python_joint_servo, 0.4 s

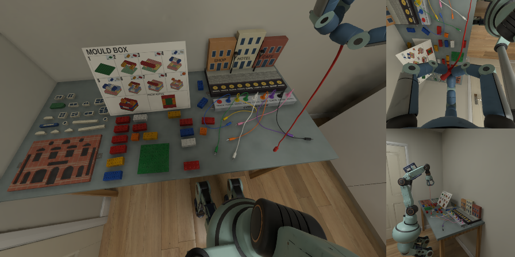R joints 27 -29 84 23 110 -167, 219 7 468, 17 23 -96, -86 52 -3, 9, tips 0 -15 133, 8 6 130, -9 7 131. Torso joints 139. Base. Camera 51 201 553, 49 -6 -87, -12 -99 0
arm.servo_j([0.473, -0.514, 1.470, 0.407, 1.920, -2.909])
arm.gripper.move(0.009)
arm.move_thumb(0.000, -0.015, 0.133)
arm.move_index(0.008, 0.006, 0.130)
arm.move_middle(-0.009, 0.007, 0.131)
torso.move(0.139)
base.move(0.000, 0.000, 0.000)

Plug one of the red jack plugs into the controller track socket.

arm.servo_j([0.472, -0.513, 1.470, 0.407, 1.919, -2.907])
arm.gripper.move(0.000)
arm.move_thumb(0.000, -0.009, 0.130)
arm.move_index(0.006, 0.001, 0.127)
arm.move_middle(-0.008, 0.002, 0.129)
base.move(-0.009, -0.051, 0.000)
